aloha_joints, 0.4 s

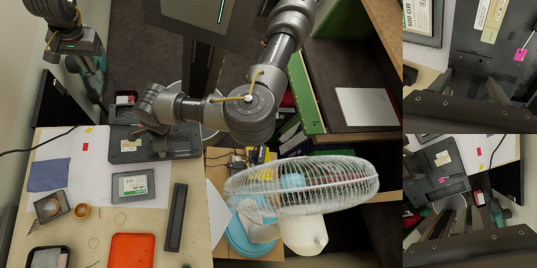R joints 129 37 -113 140 -67 20 -9, 372 -238 986, 0 0 -100, 34 -94 0, 10. L joints 91 -1 -112 95 -68 -1 121, 455 9 773, 0 0 -100, -91 -42 0, 79. Torso joints 665. Base. Camera 681 157 1529, -38 -3 -92, -32 94 10
[1.591, -0.015, -1.954, 1.667, -1.188, -0.019, 2.113, 0.72, 2.244, 0.642, -1.980, 2.444, -1.176, 0.357, -0.160, 0.09, 0.665, 0.000, 0.000, 0.000]

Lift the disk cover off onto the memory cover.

[1.603, -0.031, -1.927, 1.724, -1.214, -0.025, 2.184, 0.67, 2.245, 0.642, -1.979, 2.450, -1.177, 0.347, -0.155, 0.00, 0.665, 0.000, 0.000, 0.000]
